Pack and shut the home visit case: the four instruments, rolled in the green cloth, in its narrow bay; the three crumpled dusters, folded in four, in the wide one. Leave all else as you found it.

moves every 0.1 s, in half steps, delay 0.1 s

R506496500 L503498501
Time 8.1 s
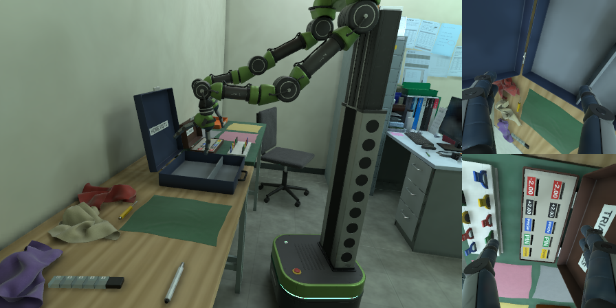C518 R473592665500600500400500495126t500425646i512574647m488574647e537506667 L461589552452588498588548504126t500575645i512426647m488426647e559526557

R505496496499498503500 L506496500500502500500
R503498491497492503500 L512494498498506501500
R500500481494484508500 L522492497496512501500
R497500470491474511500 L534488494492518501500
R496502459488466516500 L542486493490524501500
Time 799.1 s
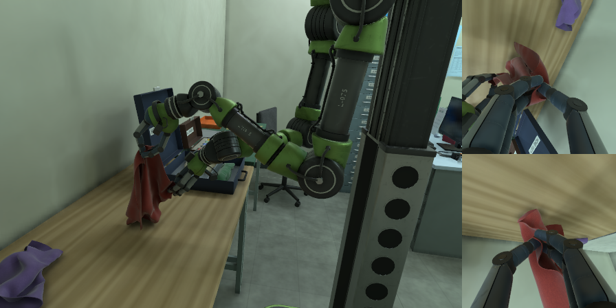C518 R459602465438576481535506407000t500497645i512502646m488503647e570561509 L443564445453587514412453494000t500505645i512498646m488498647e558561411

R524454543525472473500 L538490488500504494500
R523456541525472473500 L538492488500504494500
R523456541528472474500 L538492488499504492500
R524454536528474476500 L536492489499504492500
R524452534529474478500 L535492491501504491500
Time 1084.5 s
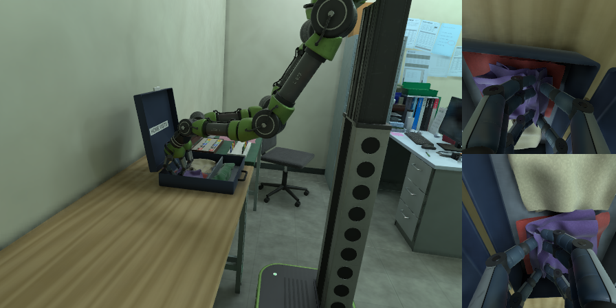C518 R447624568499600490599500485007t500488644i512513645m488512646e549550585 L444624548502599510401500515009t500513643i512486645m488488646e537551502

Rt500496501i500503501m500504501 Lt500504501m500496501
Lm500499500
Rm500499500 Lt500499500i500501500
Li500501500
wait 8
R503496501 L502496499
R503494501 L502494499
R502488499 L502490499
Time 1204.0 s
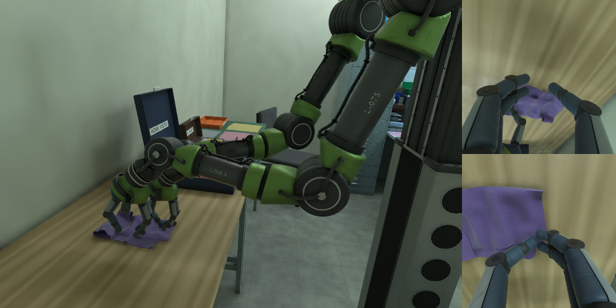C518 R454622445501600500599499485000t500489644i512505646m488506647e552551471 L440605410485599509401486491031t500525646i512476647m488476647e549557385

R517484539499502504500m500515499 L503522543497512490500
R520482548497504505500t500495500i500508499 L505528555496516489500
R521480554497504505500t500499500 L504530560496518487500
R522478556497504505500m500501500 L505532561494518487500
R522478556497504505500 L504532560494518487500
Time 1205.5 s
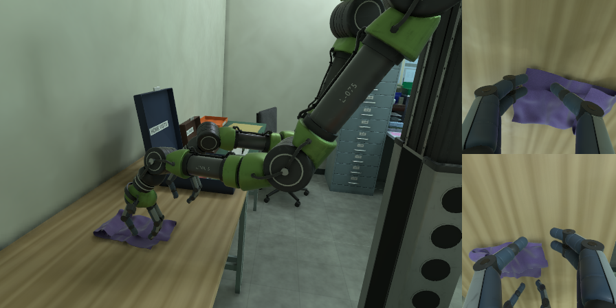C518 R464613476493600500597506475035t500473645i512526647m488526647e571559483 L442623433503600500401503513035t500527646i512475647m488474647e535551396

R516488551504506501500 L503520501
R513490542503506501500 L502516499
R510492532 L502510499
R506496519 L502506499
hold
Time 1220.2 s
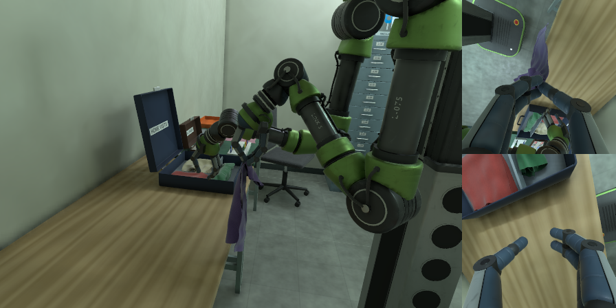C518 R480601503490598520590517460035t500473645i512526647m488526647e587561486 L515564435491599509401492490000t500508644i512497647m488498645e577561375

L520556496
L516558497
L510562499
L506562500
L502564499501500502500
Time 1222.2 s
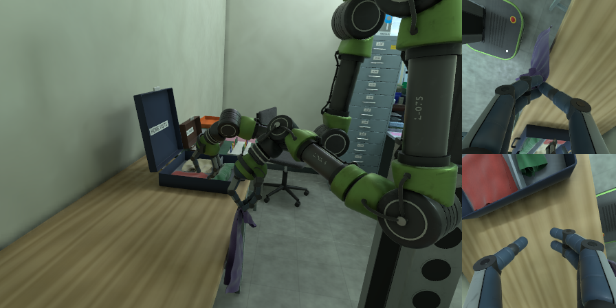C518 R480601503490597520590517460035t500473645i512526647m488526647e587561486 L514597435490599509401491488000t500508644i512497647m488498645e585560363

L477516501501496502500
L465520503
L457516503500496500500
L453512502497496499500
L449506504497494499500
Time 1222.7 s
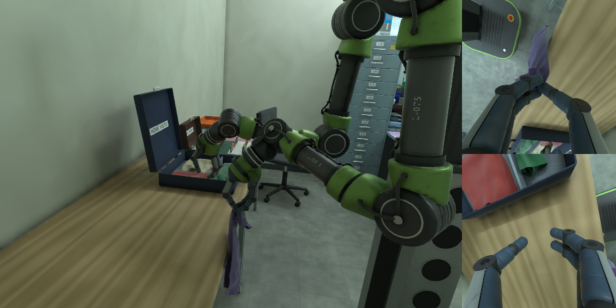C518 R480601503490597520590517460035t500473645i512526647m488526647e587561486 L509600436489599509401491486000t500508644i512497647m488498645e584560366

L449506504
L449504504500496500500
L449504504500496500500
L446504502499494498500
L444504503
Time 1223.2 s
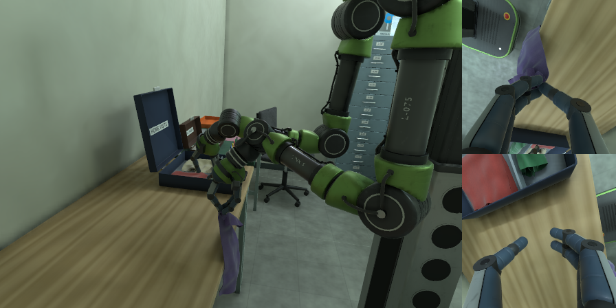C518 R480601503490597520590517460035t500473645i512526647m488526647e587561486 L498602437490599508402492483000t500508644i512497647m488498645e579561373

L442506502499496498500
L440508502499496498500
L437510501499496498500
L437510499499496498500
L437510499499496496500
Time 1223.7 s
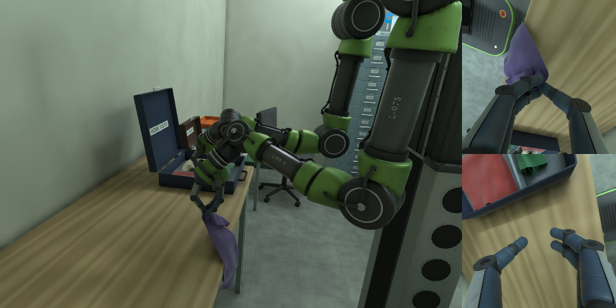C518 R480601503490597520590517460035t500473645i512526647m488526647e587561486 L486603437492599507402493480000t500508644i512497647m488498645e572561380

L435508500499496496500
L435510500499496496500
L435510500499496498500
L435512500499496498500
L432514498499496498500
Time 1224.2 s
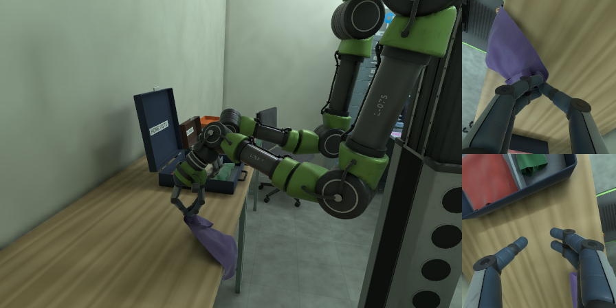C518 R480602503490597520590517460035t500473645i512526647m488526647e587561486 L473606437495600506403496478000t500508644i512497647m488498645e562560387

L430518499499496498500
L430520497
L428522498497498499500
L427522496497498499500
L427522496497498499500
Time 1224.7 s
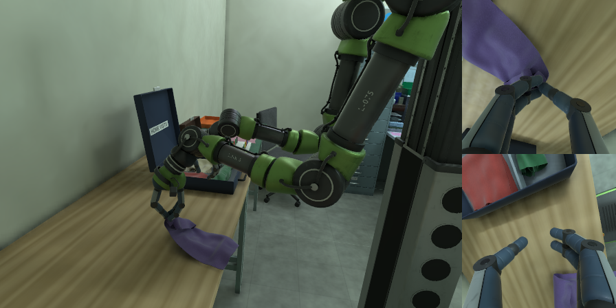C518 R480601503490597520590517460035t500473645i512526647m488526647e587561486 L458610437497600505403498475000t500508644i512497647m488498645e551557393

L429522495497498499500
L432522496497498499500
L432520496497500499500
L434520496496500499500
L436520497496500499500
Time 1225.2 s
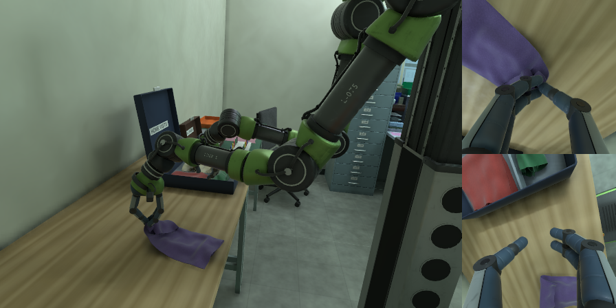C518 R480601503490597520590517460035t500473645i512526647m488526647e587561486 L444615437498600503403499474000t500508644i512497647m488499645e537551398

L438520497496500499500
L442520495497500499500
L444520497
L449520497499500498500
L451520499
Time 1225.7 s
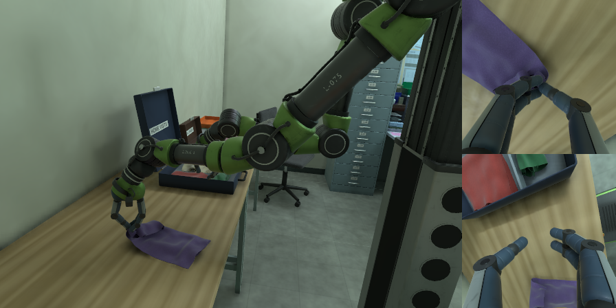C518 R480602503490597520590517460035t500473645i512526647m488526647e587561486 L431620436500600500403500475000t500508644i512497647m488499645e523542403

L457518497498498501500
L468516498
L481508500501500502500
hold
hold
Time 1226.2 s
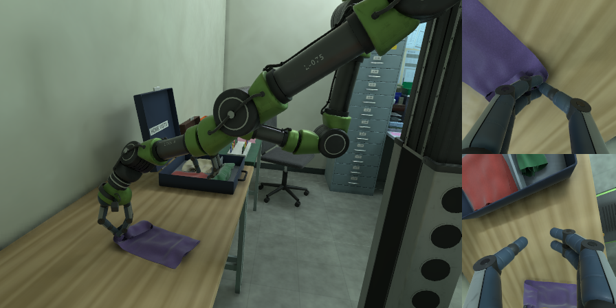C518 R480602503490597520590517460035t500473645i512526647m488526647e587561486 L422624436500600499403500474000t500508644i512498647m488499645e507525409

L505496496
L505496496500500500500
hold
hold
hold
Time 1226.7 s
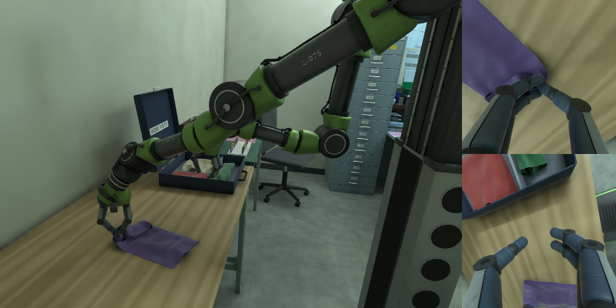C518 R480601503490597520590517460035t500473645i512526647m488526647e587561486 L422624436500600500403500474000t500508644i512498647m488499645e506523409

hold
R501498497500502500500 L507496496500498500500
R501500496 L509496495500494500500
R499500492497506499500 L512496490500488500500
R498502488497508499500 L513496488500482500500
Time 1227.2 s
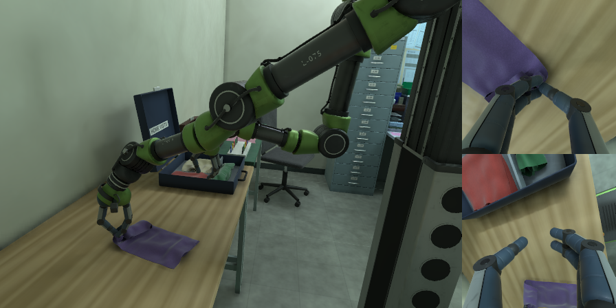C518 R480602502491598520590517459035t500473645i512526647m488526647e587561486 L422624436500600500404500473000t500508644i512498647m488499645e506523409

R495502485496512499500 L516498484499478498500
R495504483496512499500 L518498484499474498500
R495504483495514497500 L519498481499472498500
R495504483495514497500 L519498481500470500500
R495502483495514497500 L521498481500470500500
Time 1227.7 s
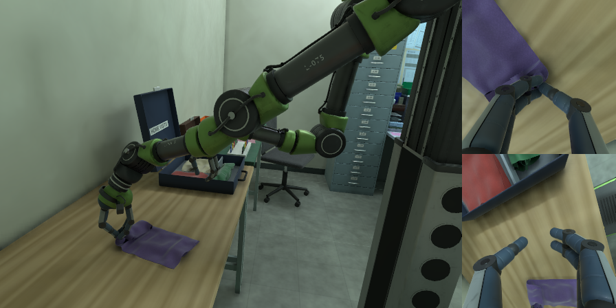C518 R478602499493598518586515451035t500473645i512526647m488526647e584561486 L424624433501600500409501457000t500508644i512498647m488499645e509527408

R494504481496514499500 L519496479502470499500
R494502481496514499500 L521496479501470497500
R494504481496514499500 L518498477501470497500
R495504483495514497500 L517498476501470497500
R495504483495514497500 L517498476501470497500
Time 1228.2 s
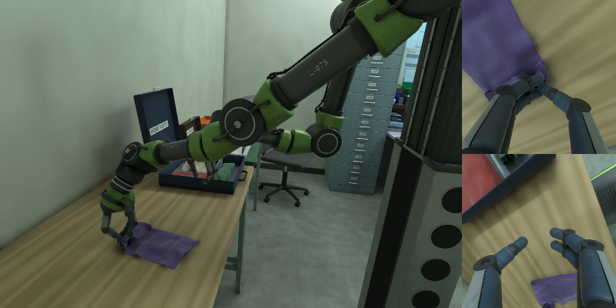C518 R477604496496599515581512443035t500473645i512526647m488526647e580561485 L427624429502600501420503439000t500508644i512498646m488499645e512531407

R495502483496514499500 L519498473501468497500
R496504482496514499500 L519496473501468497500
R496504482496514499500 L519496473501470497500
R494504481494514500500 L519496473501470497500
R494502481494514500500 L519498473503470497500
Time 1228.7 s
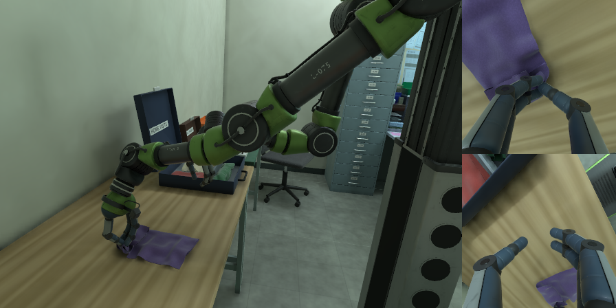C518 R476605492498599512575509435035t500473645i512526647m488526647e576560484 L430624424503600503435504424000t500508644i512498646m488499645e513533404

R494502481494514500500 L517498474503470497500
R495504483496514499500 L517498474503470497500
R495504483496514499500 L518498471503470497500
R495504483496514499500 L519498469503470497500
R495502483496514499500 L519498469505470496500
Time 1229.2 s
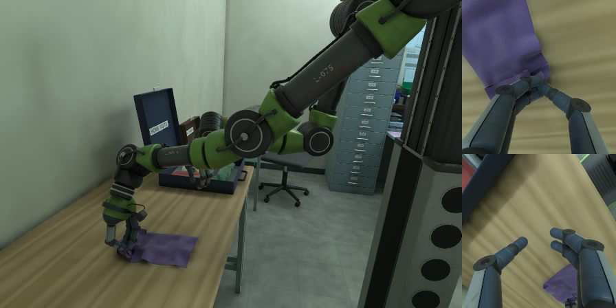C518 R474606489500600508568506427035t500473645i512526647m488526647e572559484 L433624419504600506453507412000t500508644i512498646m488499645e515536402

R496504482496514499500 L519496467506470498500
R495504483494514500500 L521498466506470498500
R495504483494514500500 L520498464506472498500
R495504483494514500500 L521498466506472498500
R495504483494514500500 L521498466508472498500
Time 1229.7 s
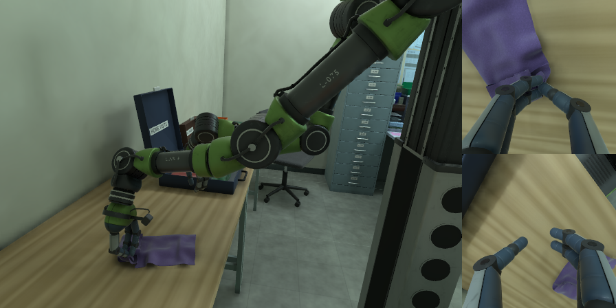C518 R473607485501600504560503420035t500473645i512526647m488526647e568558482 L437624412504599511473512404000t500508644i512498646m488500645e519540396

R495504483494514502500 L521498466508470498500
R495502485496514501500 L519498467506472498500
R498502486496512501500 L516498472506476498500
R498502488498510501500 L512498477504482499500
L510498486504488499500
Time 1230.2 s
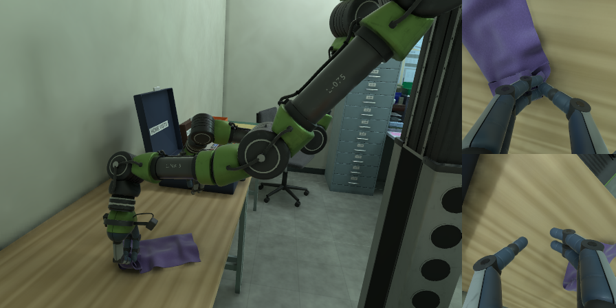C518 R471608482500600501553501415035t500473645i512526647m488526647e566557482 L440624406502599516490516402000t500508644i512498646m488500645e521543393

R501500496498504501500 L506498492502492499500
hold
hold
R502498499500500500500
hold
hold
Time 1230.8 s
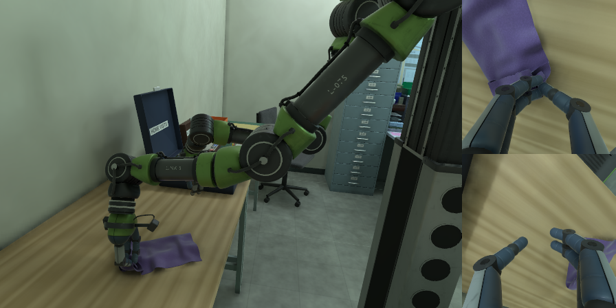C518 R471608481500600500551500414035t500473645i512526647m488526647e565557481 L441624405502598517495517402000t500508644i512498646m488500645e522544391

hold
R502500493500496500500 L502498499
R503500484500492500500 L501496497
R507504464500482500500 L499496496501502502500
R511506448497474499500 L496494493
R513508429497466499500 L493494492501504502500
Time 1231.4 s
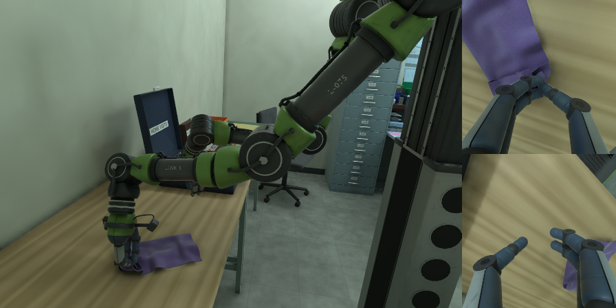C518 R471608479500600500554500416035t500473645i512526647m488526647e566557481 L441624405502598517495517402000t500508644i512498646m488500645e522544391

R516510417497460499500 L491492490500504500500
R515512409497456499500 L491492490500504500500
R517512407497454499500 L489492491500504500500
R517512407497454499500 L491494492500504500500
R517512407497456499500 L491494492500504500500
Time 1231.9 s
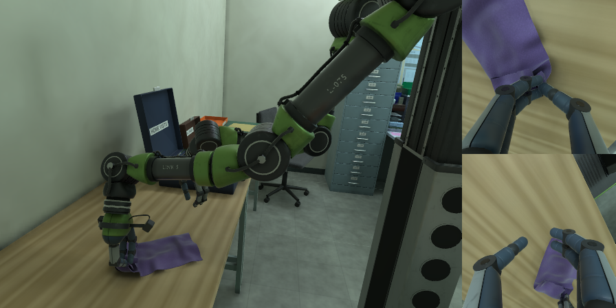C518 R474610463502600500575498434035t500473645i512526647m488526647e568558478 L439623403502598518492518402000t500508644i512498646m488500645e521543391

R515512409497456499500 L491492490500504500500
R512512412497456499500 L491492490
R509514417498456501500 L491492490498504501500
R507516422498458501500 L491492490498504501500
R504516427500460500500 L489492491500504500500
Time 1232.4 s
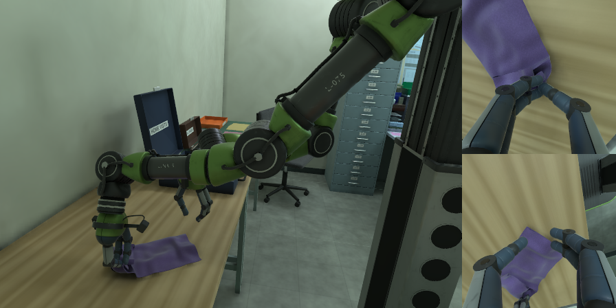C518 R476613444503600499592497460035t500473645i512526647m488526647e569558475 L436622401503598517489518402000t500508644i512498646m488500645e518542390

R503516430500460500500 L489492493500504500500
R503516430500460500500 L491492492500504500500
R503516430498460501500 L491492492500504500500
R502516434498464501500 L491492492501504502500
R503514444498468501500 L491494492
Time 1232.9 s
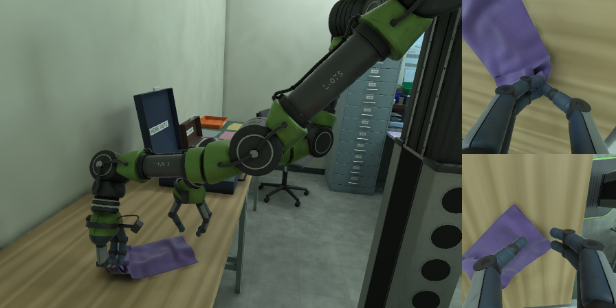C518 R477617428503600501599497490035t500473645i512526647m488526647e566556470 L434621399504598517486517403000t500508644i512498646m488500645e516540390

R501510458498476501500
R501506470498482501500 L497496497500502500500
hold
R502500493 L502496499
hold
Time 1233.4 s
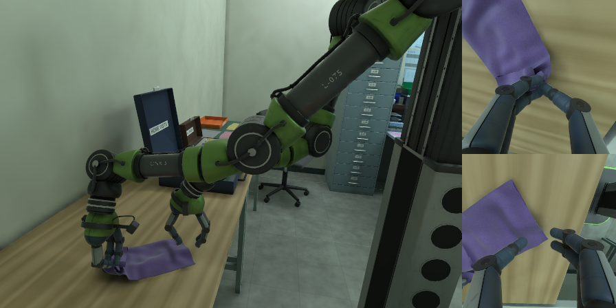C518 R476619421503600501600497504035t500473645i512526647m488526647e565555468 L432620398503598517484518403000t500508644i512498646m488500645e515539389

hold
hold
hold
L503498501
hold
R503500503
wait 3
R500500500500496500500
R496504495500492500500
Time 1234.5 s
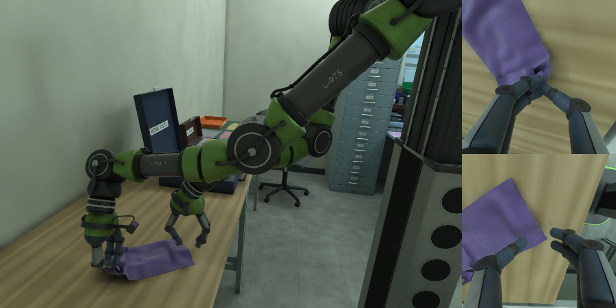C518 R477619421503600500600497505035t500473645i512526647m488526647e565556468 L432620398503598517484518403000t500508644i512498646m488500645e515539389

R491510486500486500500
R486516477500480500500
R482520470500474500500
R481524468500470500500
R485526471500474500500
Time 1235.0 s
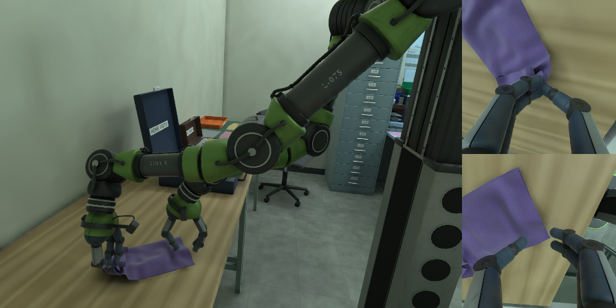C518 R474622418503600501599497515035t500473645i512526647m488526647e562554467 L432620398503598517484518403000t500508644i512498646m488500645e515539389

R488526476498478501500
R493524485
R498522492
R499516498
R502510499
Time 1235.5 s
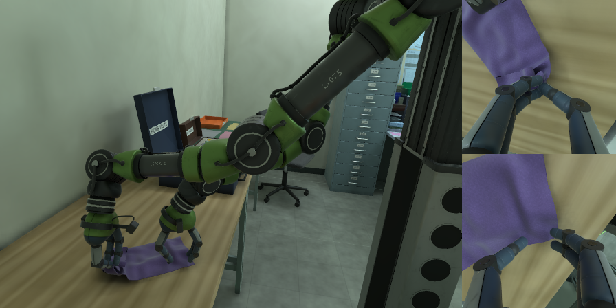C518 R472627413503600501596496528035t500473645i512526647m488526647e558552464 L432620398503598517484518403000t500508644i512498646m488500645e515539389

hold
R503502501
hold
hold
hold
hold
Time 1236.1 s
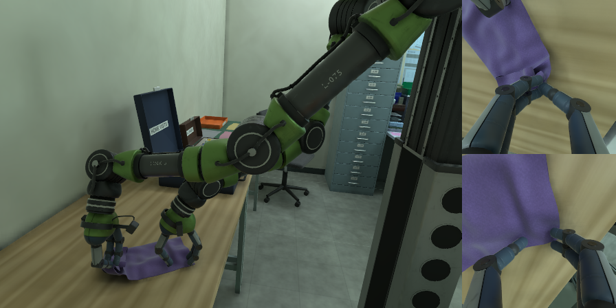C518 R472629413503600501596497528035t500473645i512526647m488526647e557552463 L432620398503598517484518403000t500508644i512498646m488500645e515539389

R503500501
R503502501
R503506501
R502506499
R503506501
R503508501
hold
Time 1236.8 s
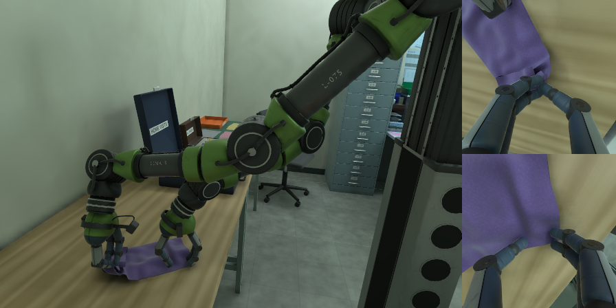C518 R471630413503600501596497528035t500474645i512526647m488526647e557551463 L432620398503598517484518403000t500508644i512498646m488500645e515539389

R503506501t500499501
R505504503
hold
hold
Rt500498501
hold
Rt500497501
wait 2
R503506501t500504501i500495500m500495500
Rt500504500
Rt500505500i500495500m500495500
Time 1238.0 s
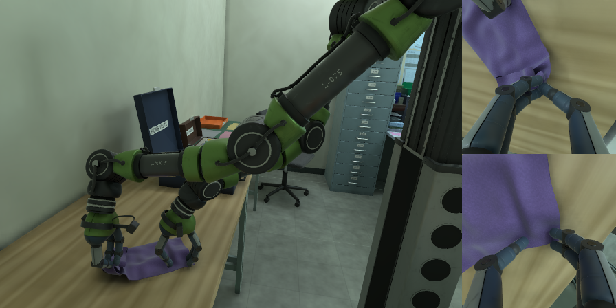C518 R471630413502600500596498528032t500475646i512524647m488524647e557551463 L432620398503598517484518403000t500508644i512498646m488500645e515539389

Rt500505500i500495500m500495500
R508504504t500505500i500495500m500495500
R508504504t500504500i500495500m500495500
R508506504t500505500i500495500m500495500
Rt500504500i500495500m500495500
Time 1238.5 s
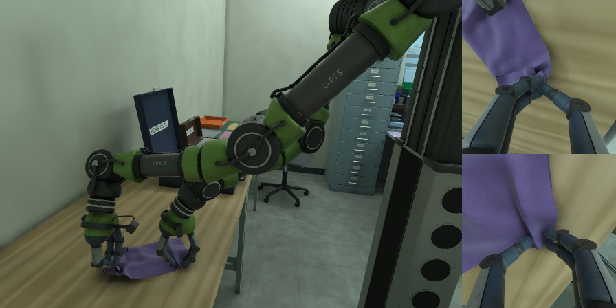C518 R471630413503600500596497528018t500482645i512517647m488517647e557551463 L432620398503598517484518403000t500508644i512498646m488500645e515539389

Rt500504500i500495500m500495500
Rt500504501i500495500m500494500
Rt500504501i500495500m500495500
Rt500504501i500495500m500494500
Rt500505500i500495500m500494500
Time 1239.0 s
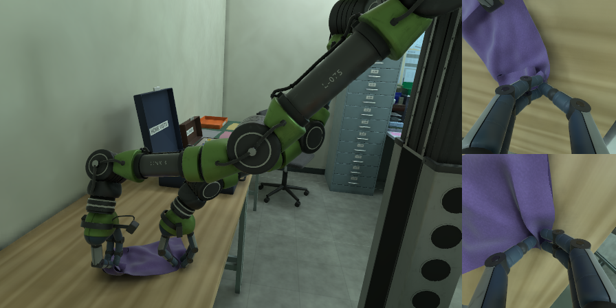C518 R471630413503600500596497528004t500488646i512510647m488509647e557551463 L432620398503598517484518403000t500508644i512498646m488500645e515539389

Rt500505500i500494500m500494500
Rt500505500i500494500m500494500
Rt500501500i500494499m500494499
R505506503t500502499i500497499m500497499
Rt500514494i500488495m500489495
Rt500525486i500480489m500481489
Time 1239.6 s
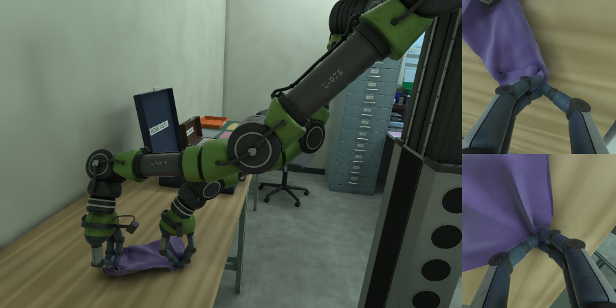C518 R471630413503600501596497528000t500490646i512507648m488504648e557551463 L432620398503598517484518403000t500508644i512498646m488500645e515539389

Rt500532480i500474485m500475485
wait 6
R503506503
hold
hold
hold
hold
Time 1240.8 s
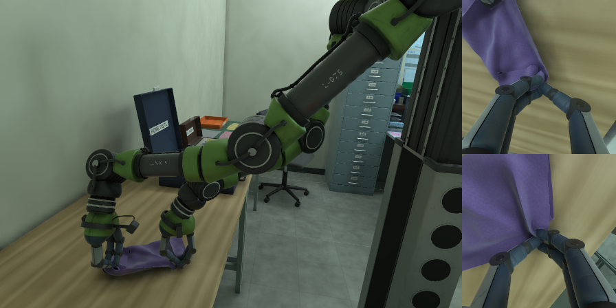C518 R471630413503600501596497528000t500494645i512504646m488503646e557551463 L432620398503598517484518403000t500508644i512498646m488500645e515539389

R505504503
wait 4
R503500503
hold
R506494505
R506488505500502500500
R506480505
R506472505501504502500
R506470505
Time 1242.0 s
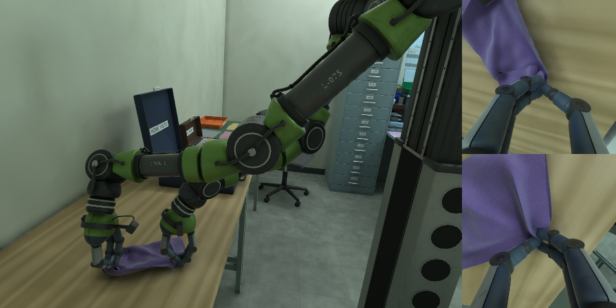C518 R472629413503600501596497528000t500494644i512504646m488503646e558552464 L432620398504598517484518403000t500508644i512498646m488500645e515539389

R506470505501504502500
R505472503500504500500t500528482
R505476503500504500500
R503480503
R503486503
